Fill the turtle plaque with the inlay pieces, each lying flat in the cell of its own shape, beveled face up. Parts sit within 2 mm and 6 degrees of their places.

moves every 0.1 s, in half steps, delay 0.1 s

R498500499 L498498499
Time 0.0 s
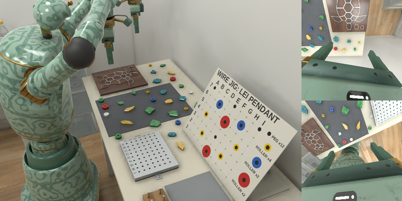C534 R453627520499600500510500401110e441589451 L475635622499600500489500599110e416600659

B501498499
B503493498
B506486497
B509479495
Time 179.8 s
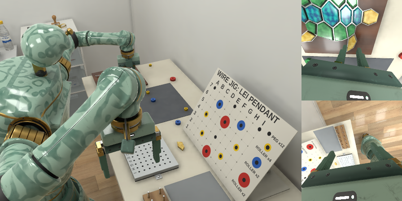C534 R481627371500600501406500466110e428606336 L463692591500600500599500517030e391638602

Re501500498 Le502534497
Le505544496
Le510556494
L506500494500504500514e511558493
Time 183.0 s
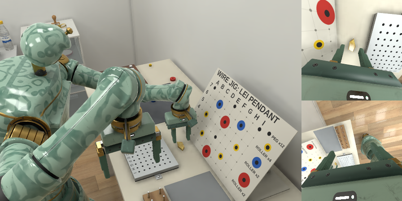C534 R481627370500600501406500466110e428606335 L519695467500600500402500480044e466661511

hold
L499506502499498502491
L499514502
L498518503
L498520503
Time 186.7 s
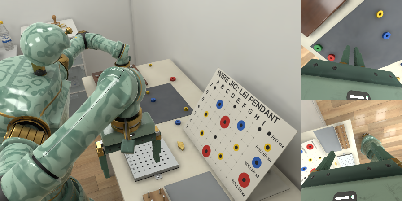C534 R481627371500600501406500466110e428606335 L460689551501600499589499455014e404638601

L426500605499410502500
L428500606499410502500e370466477
L428498606501410503500e389472469
L428500606501410503500e405474464
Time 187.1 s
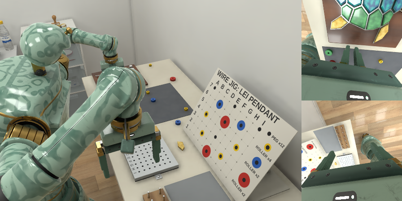C534 R481627371500600501406500466110e428606335 L444689574500600499597500522014e373629600

L429502605502412501500e418476462
L431504601500414500500e435480465
L440506590500424500500e454484472
L449508574501438503500e471488481
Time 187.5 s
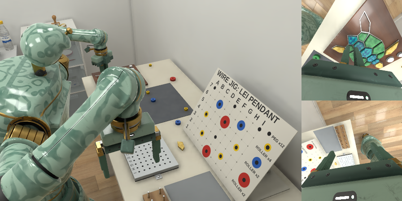C534 R481627370500600501406500466110e428606335 L428689597500600500562500579014e355624592

L464510551501456503500
L479510532500474500500
L491508516
L498504503502498501500
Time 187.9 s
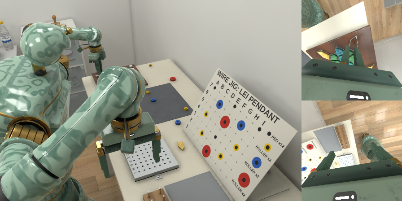C534 R481627371500600501406500466110e428606335 L418692612500600499522501598014e351622589

hold
hold
L498500499
hold
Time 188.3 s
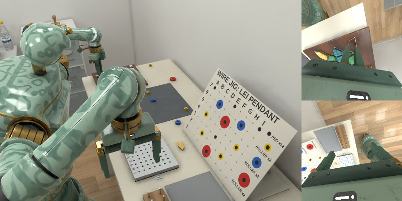C534 R481627371500600501406500466110e428606335 L417692612500600500521500598014e351622589

hold
hold
L500490500
L500480500
L501468494500504500500
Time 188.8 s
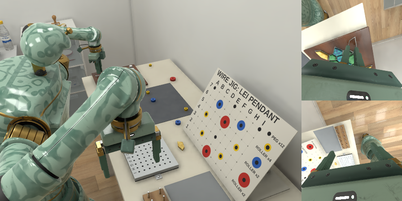C534 R481627371500600501406500466110e428606335 L417692612500600500521500598014e351622589

L507462483500512500530
L518466464500530500500e503500502
L531474442500550500500e511508509
L545484417500570500500e524512518
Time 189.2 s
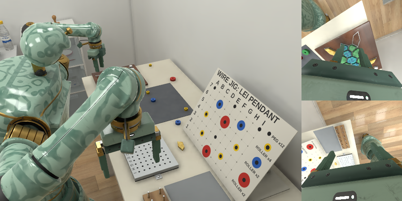C534 R481627370500600501406500466110e428606335 L420684606500600500537500593044e350620588

L555494400500586500500e541518528
L559500388500594500500e560522536
L562500383500596500500e582526542
L563498384500598500500e604534543
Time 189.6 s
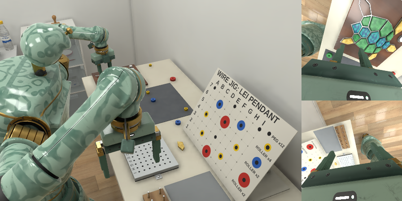C534 R481627371500600501406500466110e428606335 L433683584500600500586500551044e359624594

L563498384500598500500
L562500383498598499500
L562500383498598499500
L561498385498598499500
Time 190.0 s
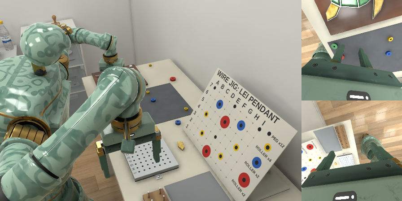C534 R481627371500600501406500466110e428606335 L447683559500600500598500478044e386632602

L563498384499598497500
L563498384501598498500
L563498384500598500500
L564498383498598499500
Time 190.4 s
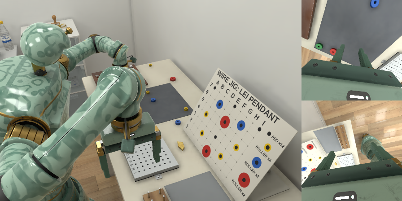C534 R481627371500600501406500466110e428606335 L462682533500600501556501417044e423642596

L563500384499598497500
L563500384499596497500
L564498383498596499500e592512391
L564498383498598499500e578502390
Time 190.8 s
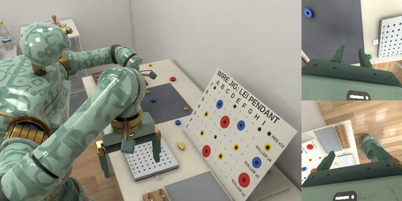C534 R481627371500600501406500466110e428606335 L476682507499600500484500401044e450649575

L565498385499598497500e564502387
L564500387499596497500e551502386
L563498389499594497500e538504384
L555498403498582496500e525504395
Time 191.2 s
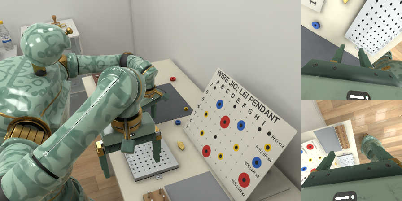C534 R481627370500600501406500466110e428606335 L490682482499600501421499439044e466648550

L547500421498568496500e514508411
L534500448498546496500e505512434
L521500468499528497500
L511500488499512497500
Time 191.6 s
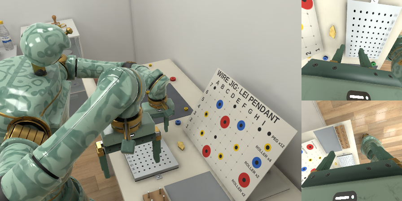C534 R481627370500600501406500466110e428606335 L499682466499600500402499480044e470649529

hold
hold
hold
hold
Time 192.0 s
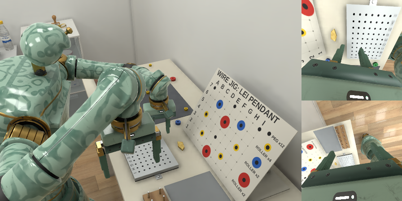C534 R481627371500600501406500466110e428606335 L500682465500600500401500483044e469650527

B501500500
B504500500
L500500500 B508500500
B513500500
B516500500
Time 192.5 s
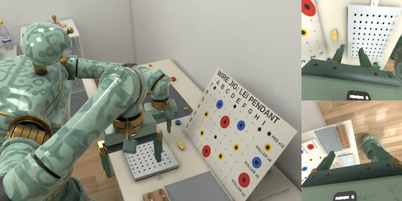C534 R483627371500600501406500466110e430606336 L501682465500600500401500483044e471650527

B518500500
B520501500
B520501500
B520500500
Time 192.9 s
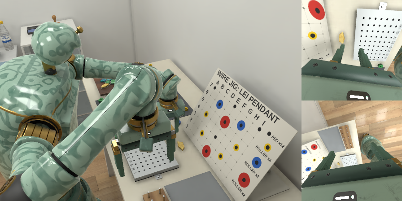C534 R490627371500600501406500466110e438606336 L509682466500600500401500483044e479650528

B519500500
B516500499
B513500499
B509500500
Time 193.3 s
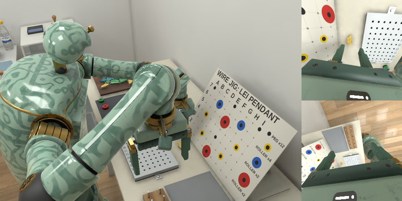C534 R499627372500600501406500466110e446606337 L518682467500600500401500483044e487650528

hold
hold
hold
hold
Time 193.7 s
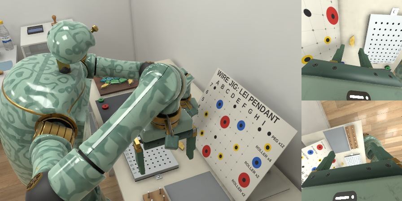C534 R501627372500600501406500466110e448606337 L520682467500600500401500483044e489650529

hold
hold
hold
L499504502
L500510500
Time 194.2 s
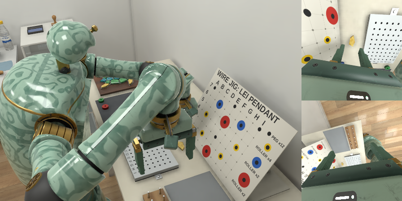C534 R501627372500600501406500466110e448606337 L520682467500600500401500483044e489650529

L498518499
L497524501
L499528502
L499530502
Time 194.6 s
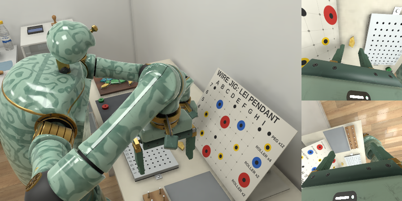C534 R501627372500600501406500466110e448606337 L520686467500600500401500483044e489653529

L499530502
L499526502
L498520499
L498512499
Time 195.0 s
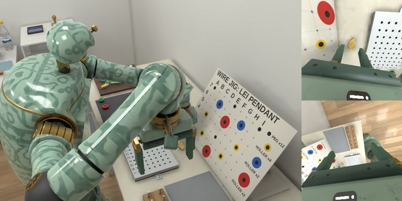C534 R501627372500600501406500466110e448606337 L519693467500600500401500483044e487659528

L500506500
hold
hold
hold
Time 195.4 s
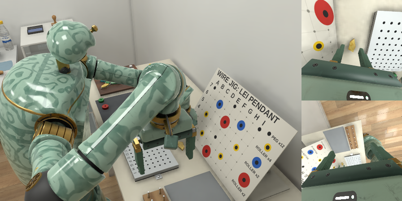C534 R501627372500600501406500466110e448606337 L520695467500600500401500483044e487660528

hold
L497504501500500500491
L496512502
L496518502
L496520502
L497520501
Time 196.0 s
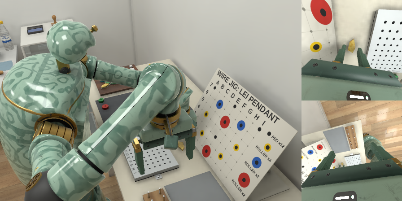C534 R501627372500600501406500466110e448606337 L519697468500600500401500483035e486662528

L499516502
L500512500
L500506500
hold
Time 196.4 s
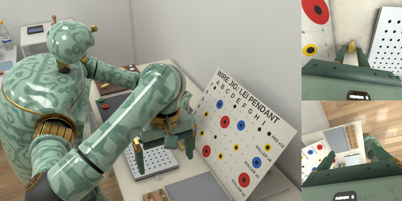C534 R501627372500600501406500466110e448606337 L519701468500600500401500483035e485665528

L498500499498500499479
hold
L499500502
hold
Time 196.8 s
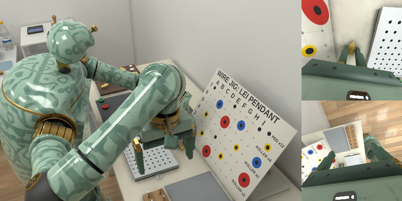C534 R501627372500600501406500466110e448606337 L519702468500600500401500483022e484666528

L499498502
L500488500
L497474501500498500500
L494458506500494500500
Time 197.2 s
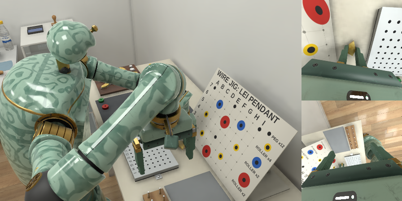C534 R501627372500600501406500466110e448606337 L519700468500600500401500483022e485665529

L490450517502488501500
L483454538501474503500
L473464560499456502500
L460480587499436502500e488470599
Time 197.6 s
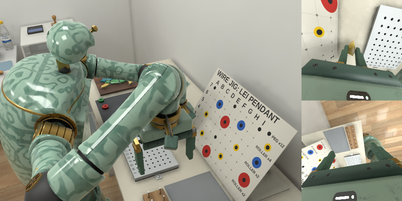C534 R501627372500600501406500466110e448606337 L516690474501600500405500468022e487656535

L450494608501420503500
L445500616500412504500
L443502617498410503500
L442500619500410504500
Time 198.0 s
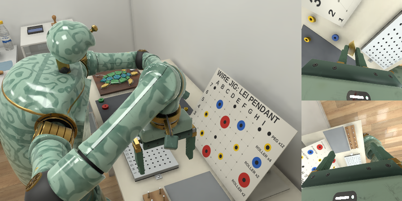C534 R501627372500600501406500466110e448606337 L506689496501600499440500420022e482650559

L440500618500408504500
L437500616501408503500
L435502615501408503500
L434500612501408503500
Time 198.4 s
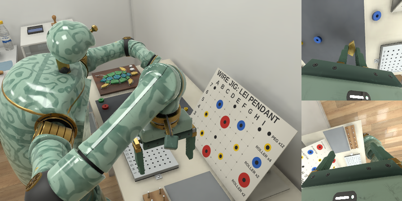C534 R501627372500600501406500466110e448606337 L493689522501600499505499400022e464643584

L432500611501408503500
L429500609499408502500
L427500608499408502500
L425500604501408503500
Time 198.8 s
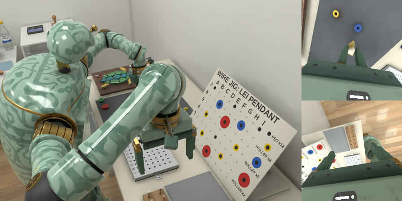C534 R501627372500600501406500466110e448606337 L480689543501600499561499421022e436638601

L423500603501410503500
L421500602499410502500
L418500600499408502500
L416500599501408503500
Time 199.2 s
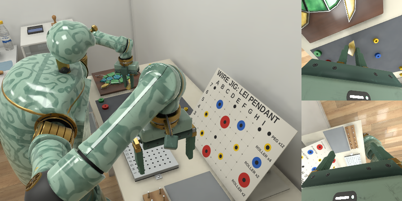C534 R501627372500600501406500466110e448606337 L461689568501600499599499486022e401632603

L414500598501410503500e371476447
L412500597502408501500e385482439
L412500595500408500500e402482437
L407502594499410502500e420480438
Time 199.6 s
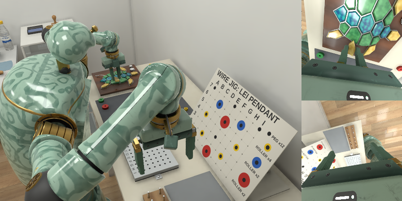C534 R501627372500600501406500466110e448607337 L444689586501600499589500546022e372627592

L409506591501414503500e438482447
L422508580502424501500e459486458
L435508566502436501500e473490471
L454510545502456501500e485496482
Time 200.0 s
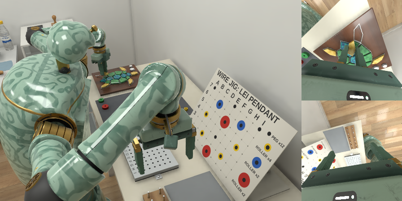C534 R501627372500600501406500466110e448606337 L425690605501600499544500590022e357624580

L473510528500474500500e493500492
L488506514500488500500e498502499
L495504504
L500502500
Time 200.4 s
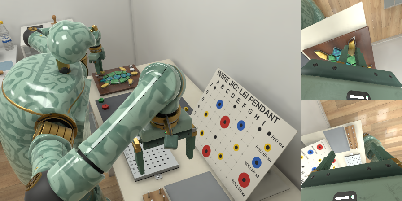C534 R501627372500600501406500466110e448606337 L417692612500600500521500598022e355623578

hold
hold
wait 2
L498504499
L500508500
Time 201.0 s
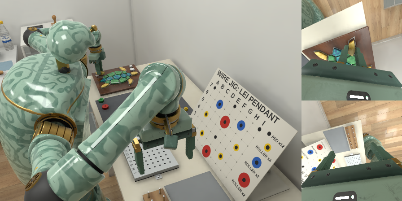C534 R501627372500600501406500466110e448606337 L417693612500600500521500598022e355623578

L499512502
L499514502
L500512500
L498512499
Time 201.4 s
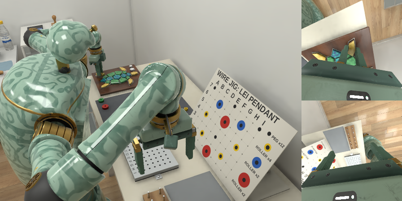C534 R501627372500600501406500466110e448606337 L417695612500600500521500598022e355625578

L498508499
L500504500
hold
L500502500
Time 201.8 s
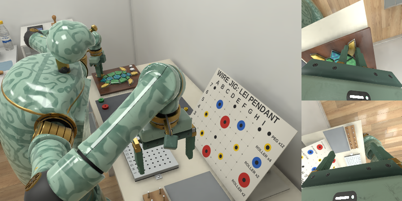C534 R501627372500600501406500466110e448606337 L417697612500600500521500598022e355625579

hold
hold
L500502500500500500510
L500502500500500500506
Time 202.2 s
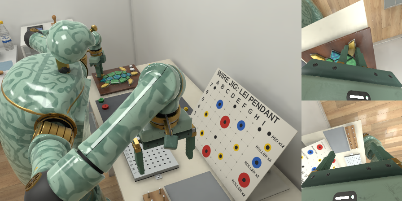C534 R501627372500600501406500466110e448606337 L417697612500600500521500598022e355625579

hold
hold
L500488500
L500470500e498490495
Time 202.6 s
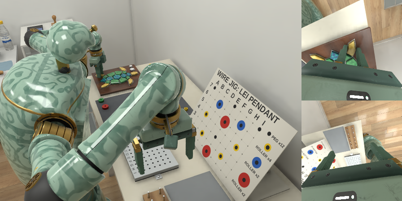C534 R501627372500600501406500466110e448606337 L417697612500600500521500598028e356625579

L500446500500502500500e498480492
L504420498500508500500e502464492
L515406495499522502540e510458499
L532402493499542502540e519466511
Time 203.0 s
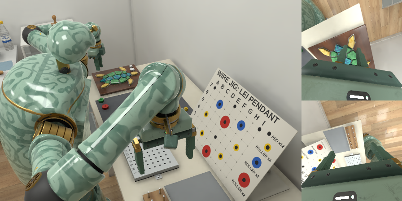C534 R501627372500600501406500466110e448606337 L418683612500600500526500597028e355620577

L550414489500564500540
L566436485500582500526
L569462484500588500500e549510547
L565484486500582500500e549524547
